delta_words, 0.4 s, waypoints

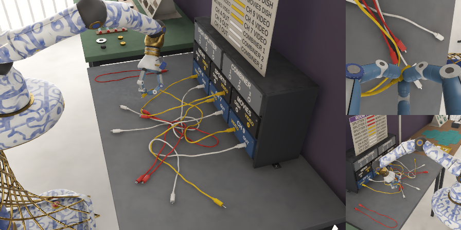R -111 731 1097, -17 82 -55, -98 -20 2, 8, tips 0 -13 133, 7 4 129, -12 8 133. Base. Camera 1628, 0 60 80, 100 1 0

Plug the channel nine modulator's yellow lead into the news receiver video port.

R right 12 up 41 away 3 tipnear 5 ccw 30 tipright 5 close 8t500505497i499500500m508494494 B500500500
